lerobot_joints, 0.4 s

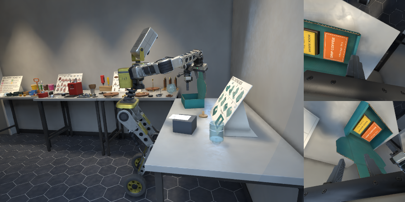R joints 100 43 -85 85 108 -74 -7, 539 -132 251, 21 46 -86, -79 60 13, 52. L joints 102 33 -105 95 99 -81 63, 464 129 120, 0 0 -100, -5 100 0, 0. Torso joints 349. Base. Camera 294 -1537 418, -10 97 -23, 99 9 -6
{"right_j1.pos": 100.2, "right_j2.pos": 42.6, "right_j3.pos": -84.9, "right_j4.pos": 85.3, "right_j5.pos": 108.0, "right_j6.pos": -73.9, "right_j7.pos": -6.9, "right_grip.pos": 47, "left_j1.pos": 102.0, "left_j2.pos": 32.9, "left_j3.pos": -105.0, "left_j4.pos": 95.4, "left_j5.pos": 99.3, "left_j6.pos": -80.7, "left_j7.pos": 63.4, "left_grip.pos": 0, "t1.pos": 349.1, "forward.pos": 0.0, "left.pos": 0.0, "turn_left.pos": 0.0}

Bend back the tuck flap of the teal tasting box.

{"right_j1.pos": 97.0, "right_j2.pos": 37.8, "right_j3.pos": -79.0, "right_j4.pos": 72.6, "right_j5.pos": 114.6, "right_j6.pos": -78.1, "right_j7.pos": -30.5, "right_grip.pos": 47, "left_j1.pos": 101.9, "left_j2.pos": 32.8, "left_j3.pos": -105.0, "left_j4.pos": 95.3, "left_j5.pos": 99.3, "left_j6.pos": -80.7, "left_j7.pos": 62.9, "left_grip.pos": 0, "t1.pos": 349.0, "forward.pos": -0.1, "left.pos": 0.1, "turn_left.pos": 0.0}
